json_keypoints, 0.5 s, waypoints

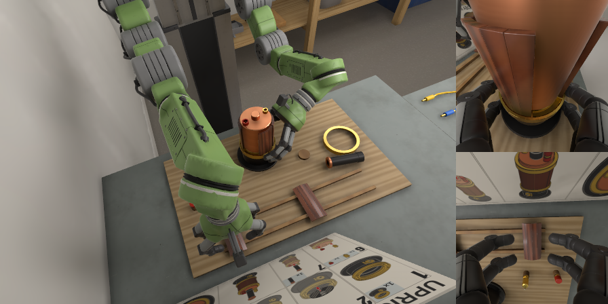R 699 -156 66, -1 0 -100, 0 -100 0, 49, tips 18 -33 131, 18 32 131, -18 32 132, -18 -32 132. L 491 2 50, 17 -86 -47, -98 -19 0, 88, tips 19 52 147, 18 -52 147, -18 -47 147, -18 51 147. Base. Camera 880 -155 620, -58 10 -81, 35 93 -13
{"right": {"points": [700.2, -155.7, 185.9, 699.5, -120.9, 65.9, 699.4, -190.2, 65.9], "thumb": [18.5, -32.8, 130.9], "index": [18.4, 32.4, 131.3], "middle": [-18.4, 32.4, 131.6], "ring": [-18.4, -32.4, 131.6]}, "left": {"points": [470.6, 105.9, 106.5, 437.3, -8.2, 49.7, 543.8, 12.5, 49.4], "thumb": [18.7, 52.3, 146.6], "index": [18.4, -52.2, 147.0], "middle": [-18.4, -47.5, 146.6], "ring": [-18.4, 50.9, 146.9]}, "base": [0.0, 0.0, 0.000]}

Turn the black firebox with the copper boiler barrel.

{"right": {"points": [700.8, -155.7, 185.2, 700.0, -120.9, 65.2, 699.9, -190.0, 65.1], "index": [18.4, 32.4, 131.4], "middle": [-18.4, 32.4, 131.7], "ring": [-18.4, -32.4, 131.7]}, "left": {"points": [526.5, 102.0, 106.3, 448.9, 15.8, 50.0, 538.2, -13.1, 49.6], "thumb": [18.5, 18.4, 141.9], "index": [18.4, -2.9, 137.1], "middle": [-18.4, 0.8, 133.8], "ring": [-18.4, 3.3, 136.9]}, "base": [0.0, -0.1, 0.000]}
